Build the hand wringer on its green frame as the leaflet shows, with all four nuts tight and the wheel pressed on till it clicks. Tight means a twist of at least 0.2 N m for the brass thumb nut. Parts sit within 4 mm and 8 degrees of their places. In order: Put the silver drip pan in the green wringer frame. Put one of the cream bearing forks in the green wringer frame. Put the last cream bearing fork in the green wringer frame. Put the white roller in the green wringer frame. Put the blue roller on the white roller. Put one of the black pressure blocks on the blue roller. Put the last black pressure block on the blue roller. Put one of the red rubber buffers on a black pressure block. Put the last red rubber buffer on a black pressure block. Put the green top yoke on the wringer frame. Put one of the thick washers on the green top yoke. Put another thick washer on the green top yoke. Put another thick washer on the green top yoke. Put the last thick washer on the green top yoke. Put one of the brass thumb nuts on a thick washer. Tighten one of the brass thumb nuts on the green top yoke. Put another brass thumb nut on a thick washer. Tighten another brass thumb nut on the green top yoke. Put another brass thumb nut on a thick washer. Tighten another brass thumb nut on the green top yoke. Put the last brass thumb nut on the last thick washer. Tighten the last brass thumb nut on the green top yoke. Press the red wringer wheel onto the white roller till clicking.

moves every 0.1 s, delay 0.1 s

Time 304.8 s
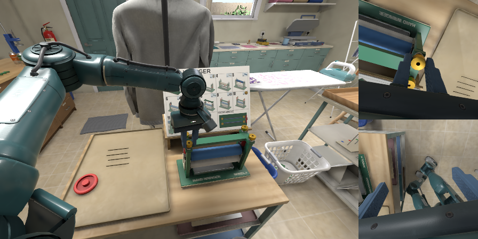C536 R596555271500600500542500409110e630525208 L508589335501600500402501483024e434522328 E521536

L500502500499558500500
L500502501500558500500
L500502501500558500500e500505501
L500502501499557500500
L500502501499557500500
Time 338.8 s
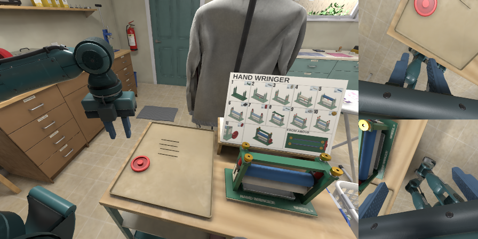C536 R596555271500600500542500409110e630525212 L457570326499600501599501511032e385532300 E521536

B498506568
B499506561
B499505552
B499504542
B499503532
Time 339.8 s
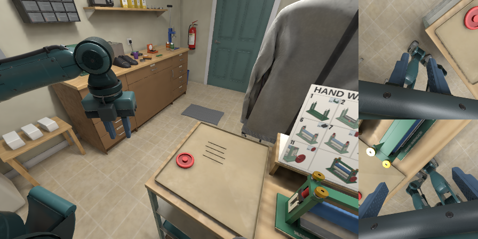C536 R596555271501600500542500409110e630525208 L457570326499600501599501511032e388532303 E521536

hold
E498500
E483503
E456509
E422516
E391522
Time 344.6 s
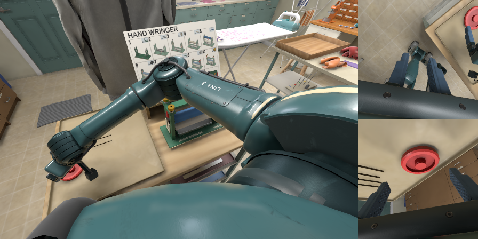C547 R403617305446582519468500405102e496548328 L393566250499600500545501589032e375528179 E465548

R487519501
R485522501
R486521503
R488519503
R490516503
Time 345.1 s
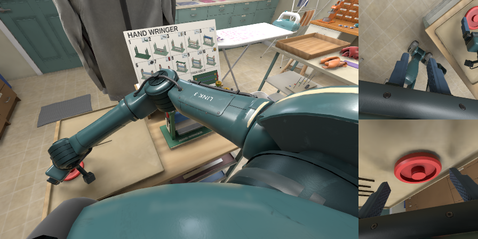C547 R397627306446582518468500405102e491553322 L393566250499600500545501589032e375527179 E465548

R494509502
hold
hold
R500499500500500500460
R500500500500500500460
R500500500500500500460
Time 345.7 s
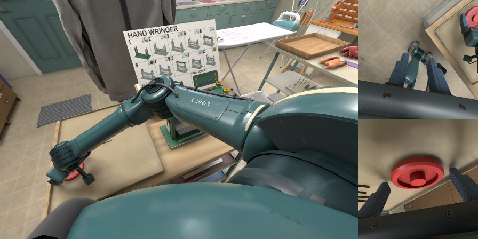C547 R394630307446582518468500405099e489556320 L393566250499600500545501589032e375527179 E465548

R500500500500500500460
R500500501500500500490
R500500500500500500490
R500500500500500500490
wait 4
R500488500
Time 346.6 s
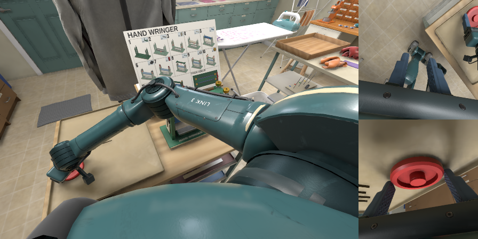C547 R394630307446582518468500405085e489556320 L393566250499600500545501589032e375527179 E465548

R500475500
R499464501
R500458500e501473508
R500449500e502467508
R500443500
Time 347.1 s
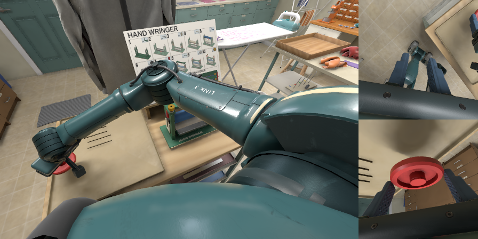C547 R394613307446582518468500405085e490547323 L393566250499600500545501589032e375528179 E465548

R499441500
R499441500
R499441500
R500443500
R500450500
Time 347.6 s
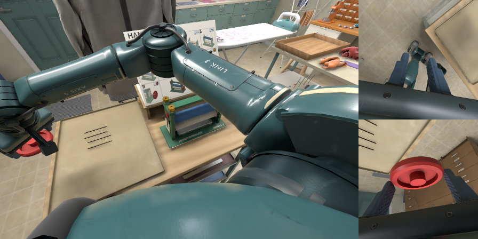C547 R394584307446582518468500405085e493530326 L393567250499600500545501589032e375528179 E465548

R499459500
R499471501
R500482501
R500492500
hold
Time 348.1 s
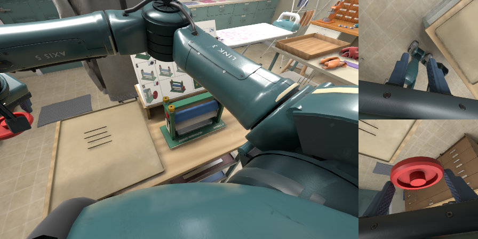C547 R394564307446582518468500405085e494521325 L393566250499600500545501589032e375528179 E465548

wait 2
B498497500
B496493499
B493487499
B490482499
B487478499
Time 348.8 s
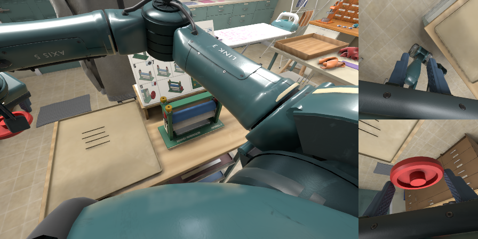C547 R394564307446582518468500405085e494521325 L393567250499600500545501589032e375528179 E465548

B485474499
B483471499
B481468498
B480466498
B479464498
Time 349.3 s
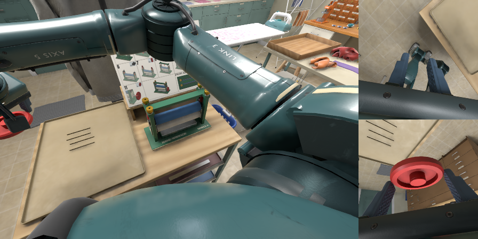C547 R394564307446582518468500405085e496521325 L393567250499600500545501589032e377528179 E465548

B479464498
B479464498
B479465498
B480466498
B482469498
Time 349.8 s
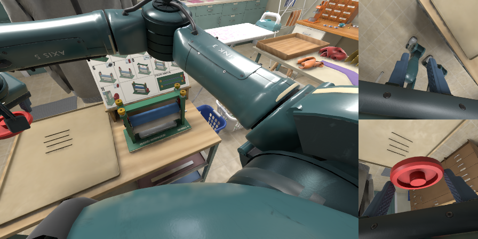C547 R394564307446582518468500405085e494521325 L393567250499600500545501589032e375528179 E465548

B484472499
B486476499
B488480499
B491484499
B494489499
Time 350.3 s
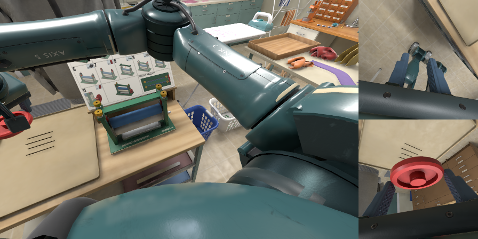C547 R394564307446582518468500405085e495521325 L393566250499600500545501589032e376528179 E465548

B497494500
hold
hold
hold
hold
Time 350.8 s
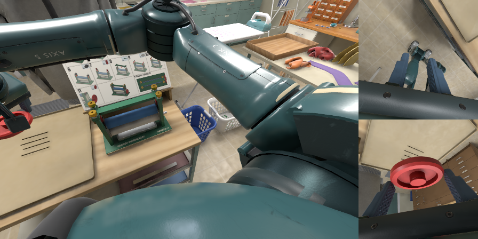C547 R394564307446582518468500405085e494521325 L393567250499600500545501589032e375528179 E465548

hold
R506500503499503498500
R513501508497507496500
R523501516494512493500
R533502522491518490500
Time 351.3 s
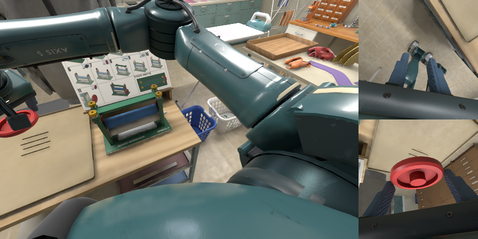C547 R398564309451585519461499408085e495520326 L393567250499600500545501589032e375528179 E465548

R541502526488522488500
R545502527486524488500
R547502528485525489500
R547503528483525490500
R546502527482525492500
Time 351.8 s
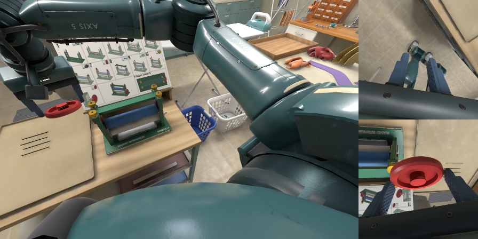C547 R422565324476596512425490434085e506520333 L393567250499600500545501589032e375528179 E465548

R545502527482525493500
R544502526482525495500
R543501526481526497500
R543500527481526499500
R542500527481525501500
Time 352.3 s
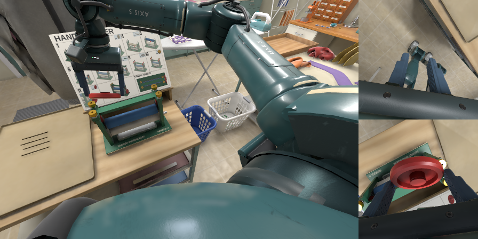C547 R446566338484598486403482482085e526525342 L393567250499600500545501589032e375528179 E465548

R541500526481524503500
R540500527482525504500
R539499528483525506500e549509498
R538499528483525508500
R539500529484525510500
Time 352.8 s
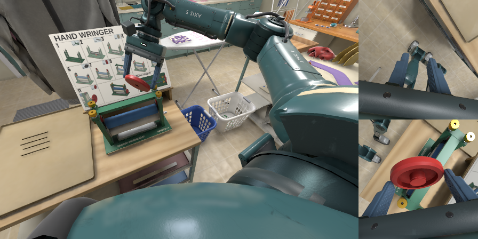C547 R468565353464587465409477535085e553531344 L393566250499600500545501589032e375528179 E465548

R538503530485525511500
R536507530487524512500
R534513528488524513500
R530526525491520512500
R526540521494515510500
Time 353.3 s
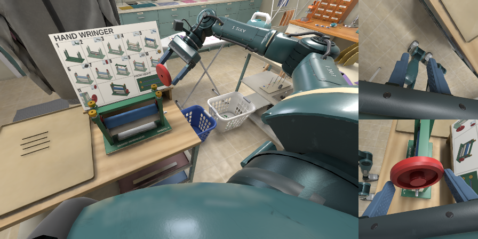C547 R488570368431565469442474577085e579539336 L393566250499600500545501589032e375528179 E465548

R518553515496511506500
R510559509497508504500
R503558504499505502500
R497555499500503501500
R493551496500501501500
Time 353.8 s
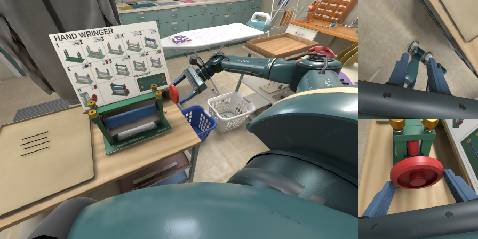C547 R494599374420556478458474587085e585548331 L393566250499600500545501589032e375528179 E465548

R492547496
R493536496
R495524497e491508502
R497511498
R499503499
